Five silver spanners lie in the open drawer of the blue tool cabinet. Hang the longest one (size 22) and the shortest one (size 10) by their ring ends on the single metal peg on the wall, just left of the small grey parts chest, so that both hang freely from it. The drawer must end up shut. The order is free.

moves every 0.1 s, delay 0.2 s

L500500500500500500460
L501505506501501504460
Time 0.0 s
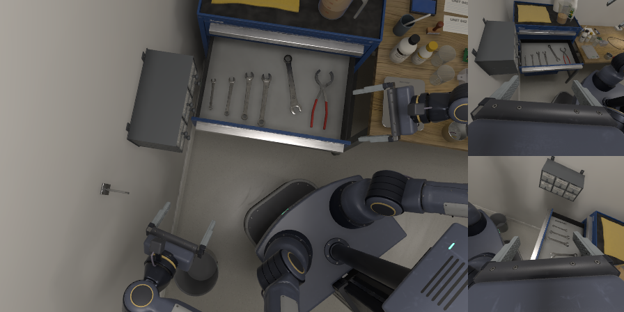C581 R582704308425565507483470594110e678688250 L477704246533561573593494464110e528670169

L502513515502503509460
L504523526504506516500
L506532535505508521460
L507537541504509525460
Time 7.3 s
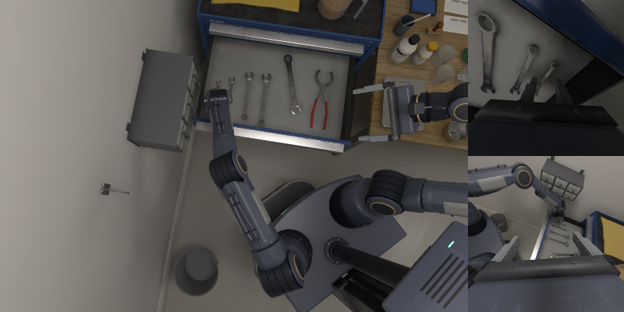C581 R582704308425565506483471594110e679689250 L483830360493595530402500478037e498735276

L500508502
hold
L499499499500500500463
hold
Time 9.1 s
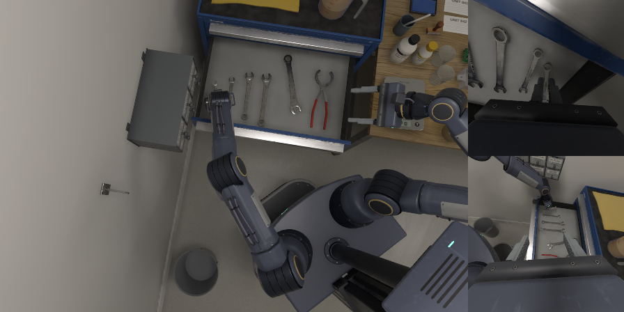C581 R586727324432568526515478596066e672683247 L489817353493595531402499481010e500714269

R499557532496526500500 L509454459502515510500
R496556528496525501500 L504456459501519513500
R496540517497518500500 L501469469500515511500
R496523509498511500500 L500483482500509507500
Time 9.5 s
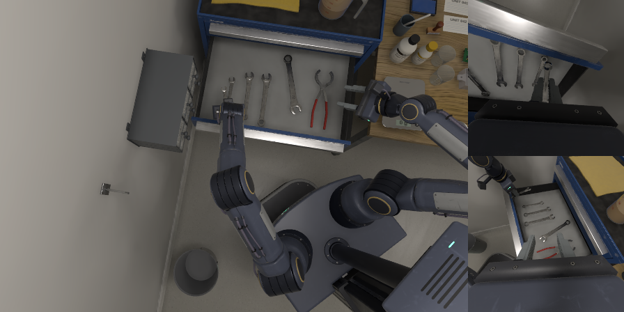C581 R587752339445571544549485586044e657672259 L495797337488593535401488498010e504690254

R496514505499508500500 L500489488500506506500
R496513505500507500500 L499489489500505505500
R497513504500506500500 L500489489500505504500
R496512504499505501500 L499489489500505504500
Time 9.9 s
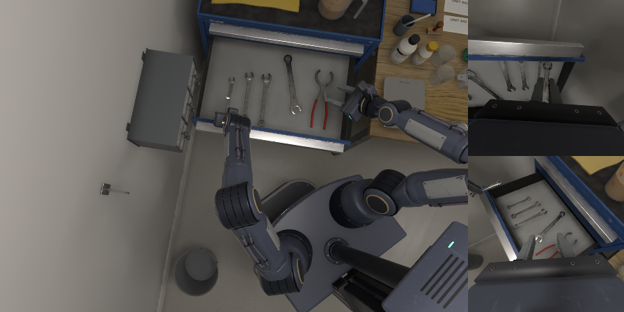C581 R585762343453572550562487577044e649669268 L496790330483591537403477512010e507684248

R496512504499505501500 L500489489500505505500
R495512504499506501500 L500489489500505505500
R494516505499507501500e489502525 L500487487500506506500
R488527508498513500500e489510549 L498478477498510510500
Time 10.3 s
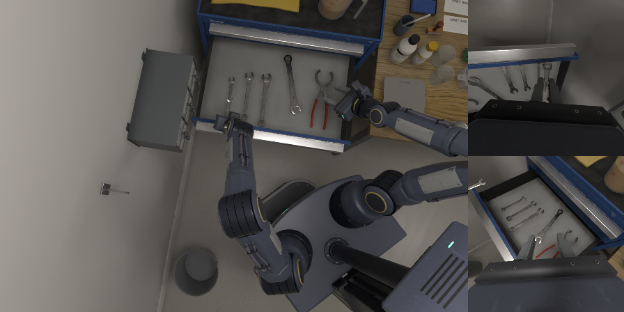C581 R583767346455573552568489573044e645668273 L495786326480590538406472518010e508681245

R483543512497520501500e483521577 L496467466497515515500
R479556513495525501500e474536594 L493461460495518519500
R476558514496524502500e463547590 L489458456492519521500
R476555518498522503500e457552576 L486456454489520521500
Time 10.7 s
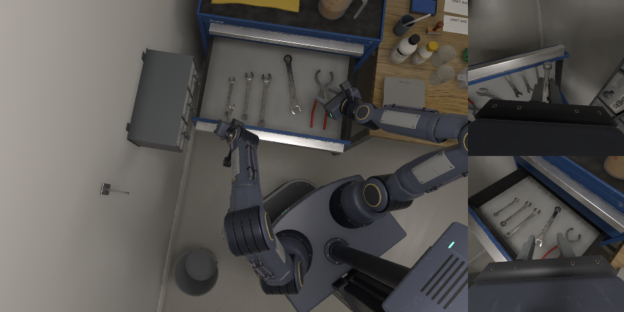C581 R578782350466574558582493556044e636676302 L494775314471587540417456536010e513671229

R479555522498521503500e457556562 L483456454487519521500
R484552526498518502500e465554546 L479457455485518520500
R488547529499515502500 L477457456484518519500
R493538527500511502500 L474456456482517518500
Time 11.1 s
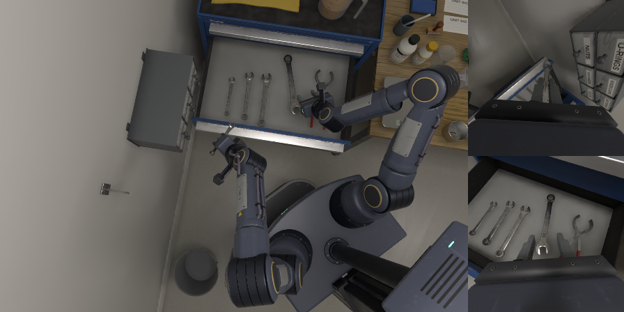C581 R569806359484576563596498528044e619698329 L488757296457582537447443564010e513666205

R497525521500506501500 L472458458480516517500
R498513513500503501500 L470458458479516515500
R499505505 L468459458478516514500
L463463461478514513500
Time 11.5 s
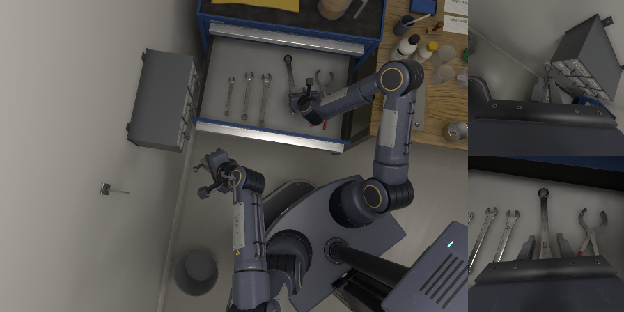C581 R566821369491577563599500514044e614711336 L477739278444578528481455587010e513668185

L456467465478513512500
L451474471481511510500
L449482478484509508500
L457489485488506505500
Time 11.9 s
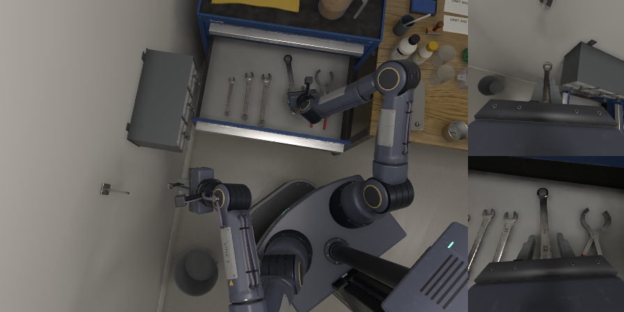C581 R566821370491577564599500513044e614711337 L460724262436575516506484598010e515670177

L469493491492504503500
L483496496
L494498498
L500499499500500501500
